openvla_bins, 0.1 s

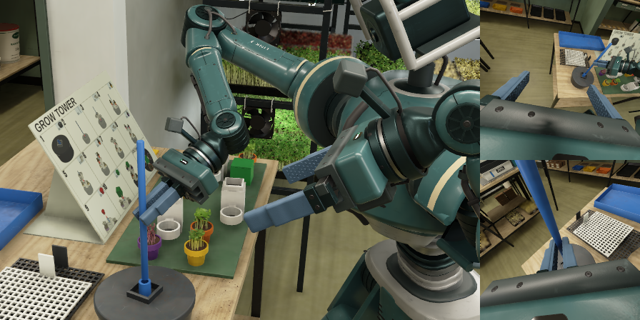R -157 90 1013, -67 67 -33, -66 -33 68, 11. L 41 36 647, -79 35 50, 37 -37 85, 110. Base. Camera 737, 4 -91 -41

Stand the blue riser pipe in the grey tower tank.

127 129 128 128 128 128 16 128 128 128 128 128 128 255 128 128 128
